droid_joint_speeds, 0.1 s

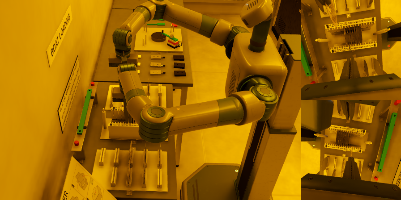R joints 104 24 -97 95 103 -88 -20, 613 -81 216, -1 -1 -100, 100 0 -1, 0. L joints 97 28 -95 105 95 -86 -14, 580 96 157, 0 -1 -100, -100 0 0, 4. Torso joints 683. Base. Camera 476 1219 1191, 1 -77 -63, -100 -2 2

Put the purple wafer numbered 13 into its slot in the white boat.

[-0.10, -0.38, -0.02, -0.21, -0.06, 0.09, 0.16, 1.00, -0.03, 0.47, -0.05, 0.22, -0.07, 0.02, -0.25, 0.90, 0.000, 0.000, 0.000, 0.00]
